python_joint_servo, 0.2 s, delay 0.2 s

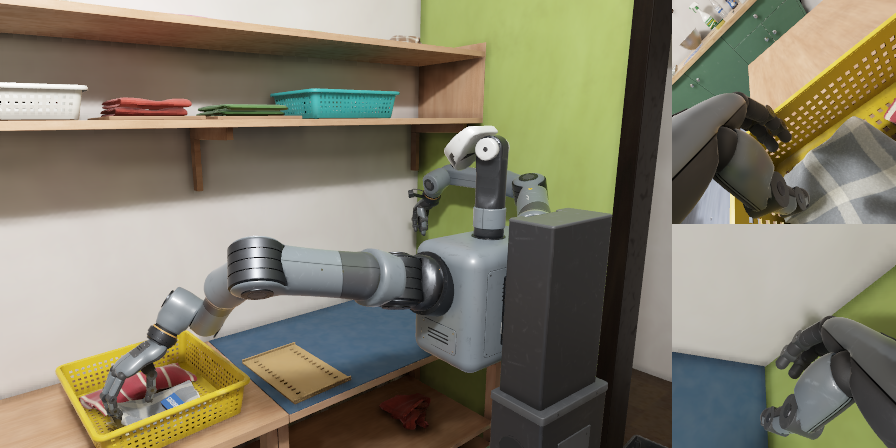R joints 99 77 -97 62 -88 60 -148, 701 -419 275, 0 0 -100, 91 -42 0, 45, tips 17 16 124, 26 78 124, 6 78 125, -15 78 121. L joints 68 108 -101 105 59 -72 122, 421 668 93, -2 7 -100, 12 -99 -8, 54, tips 17 -11 124, 27 -82 125, 6 -82 125, -16 -83 121. Torso joints 608. Base. Camera -602 804 663, 82 -53 -20, -55 -84 -2
right.servo_j([1.728, 1.343, -1.695, 1.075, -1.538, 1.042, -2.581])
right.gripper.move(0.045)
right.move_thumb(0.017, 0.016, 0.124)
right.move_index(0.026, 0.078, 0.124)
right.move_middle(0.006, 0.078, 0.125)
right.move_ring(-0.015, 0.078, 0.121)
left.servo_j([1.193, 1.889, -1.767, 1.829, 1.025, -1.257, 2.128])
left.gripper.move(0.054)
left.move_thumb(0.017, -0.011, 0.124)
left.move_index(0.027, -0.082, 0.125)
left.move_middle(0.006, -0.082, 0.125)
left.move_ring(-0.016, -0.083, 0.121)
torso.move(0.608)
base.move(0.000, 0.000, 0.000)

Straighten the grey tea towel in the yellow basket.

right.move_index(0.027, 0.078, 0.125)
left.servo_j([1.180, 1.876, -1.774, 1.823, 1.016, -1.243, 2.145])
